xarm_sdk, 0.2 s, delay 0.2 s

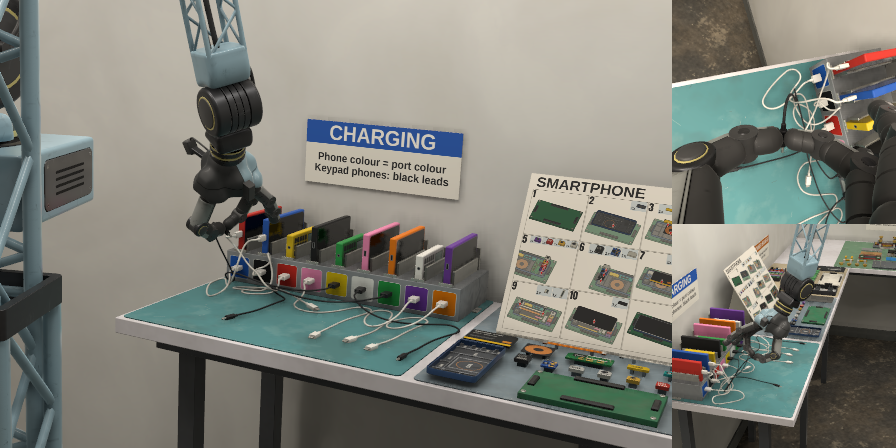R 683 -167 142, 53 14 -83, 72 -60 36, 0, tips 0 -14 158, 30 95 176, 0 10 161, -30 96 176. Camera -938 -542 495, 97 10 -20, 12 -99 5
arm.set_servo_cartesian([683.1, -167.4, 142.1, 156.8, -24.7, 60.2])
arm.set_gripper_position(2)
arm.move_thumb(0.0, -13.5, 157.9)
arm.move_index(30.3, 95.4, 176.0)
arm.move_middle(0.0, 10.2, 160.6)
arm.move_ring(-30.3, 95.5, 176.0)

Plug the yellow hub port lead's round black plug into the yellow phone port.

arm.set_servo_cartesian([704.4, -191.4, 144.4, 145.2, -14.9, 94.1])
arm.set_gripper_position(1)
arm.move_thumb(0.0, -1.6, 149.9)
arm.move_index(30.3, 95.3, 176.0)
arm.move_middle(0.0, -8.8, 148.6)
arm.move_ring(-30.3, 95.4, 176.1)
